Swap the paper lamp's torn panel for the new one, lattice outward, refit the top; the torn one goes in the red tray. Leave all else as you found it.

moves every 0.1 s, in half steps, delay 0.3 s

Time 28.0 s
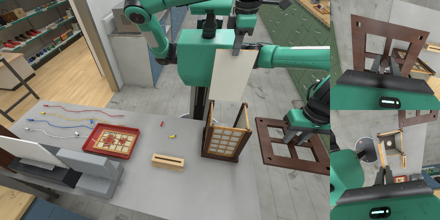C547 R562572380500600500476500403006e475536417 L598623316500600500403500523027e672582371

hold
hold
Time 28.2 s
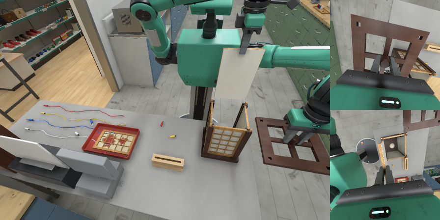C547 R568575383499600500476500403006e481535417 L598622317500600500403500523027e672582371

hold
hold
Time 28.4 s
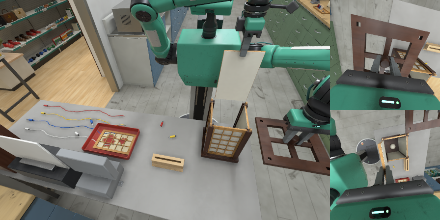C547 R568577383500600500476500403006e481535416 L597623316500600500403500523027e671582371

hold
R497500502
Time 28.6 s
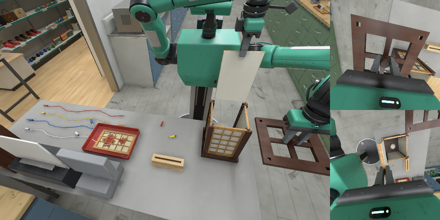C547 R568577383500600500476500403006e481536416 L597623316500600500403500523027e671582371

R495504503
R497508502
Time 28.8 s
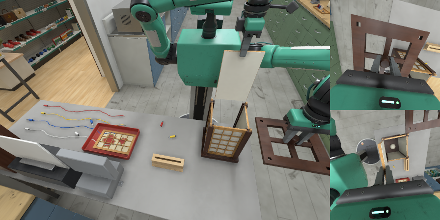C547 R568577384500600500476500403006e481535416 L598622316500600500403500523027e672582371

R497508502
R497510502
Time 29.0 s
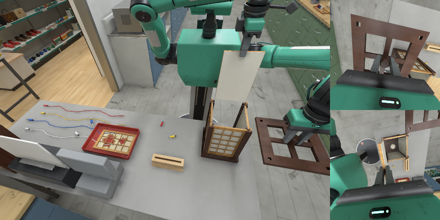C547 R568577383500600500476500403006e481536416 L598622316500600500403500523027e672582371

R498510504
R498510504
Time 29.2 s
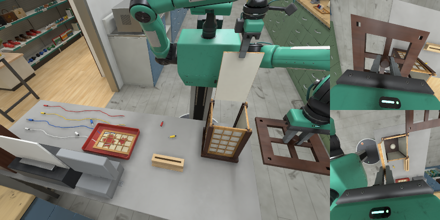C547 R568578383500600500476500403006e481536416 L598622316500600500403500523027e672582371

R498510504
R498510504
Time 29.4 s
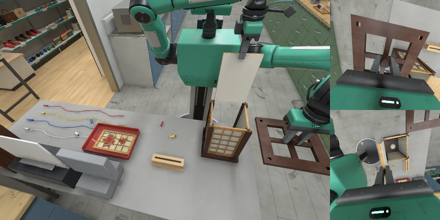C547 R568579383500600500476500403006e480536416 L598622316500600500403500523027e672582371

R499510503
R499508503
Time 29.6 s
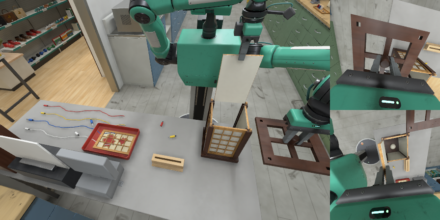C547 R568581383500600500476500403006e480536415 L598622316500600500403500523027e672582371

R498508504
hold
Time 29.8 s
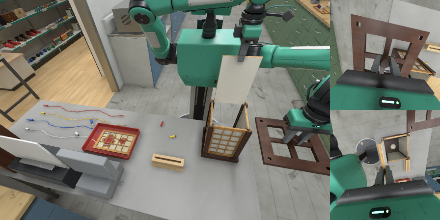C547 R568582383500600500476500403006e480537415 L598622316500600500403500523027e672582371

hold
hold
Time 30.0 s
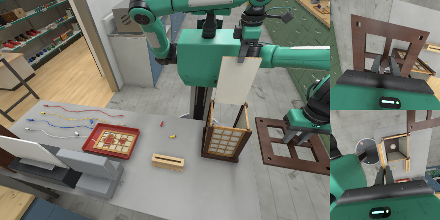C547 R568583383500600500476500403006e480537415 L598622316500600500403500523027e672582371

hold
hold
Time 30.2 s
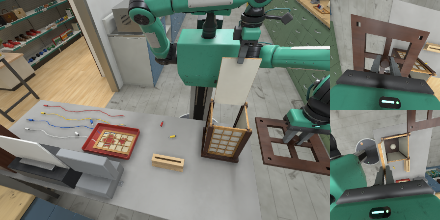C547 R568583383500600500476500403006e479537415 L598622316500600500403500523027e672582371

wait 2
R498520504
R498544504e497508490
R499566503
R498578501
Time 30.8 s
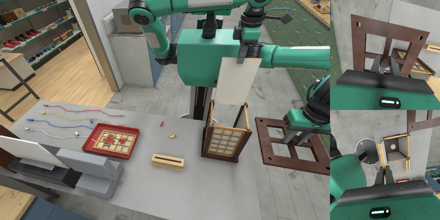C547 R568584383500600500476500403006e479537415 L598622316500600500403500523027e672582371

R498586501
R499584503
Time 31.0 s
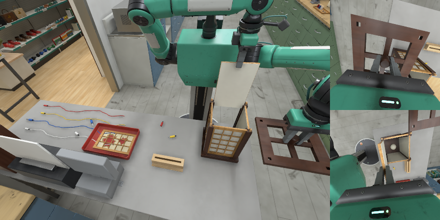C547 R568590383500600500476500403006e479538414 L598622316500600500403500523027e672582371

R499584503e505520476
R501584502
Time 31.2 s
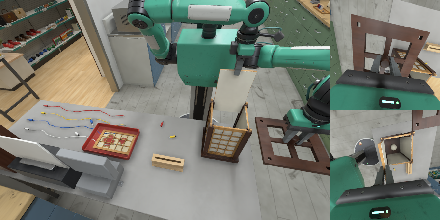C547 R568599383500600500476500403006e478540412 L598622316500600500403500523027e672582371

R499584503
R499584503
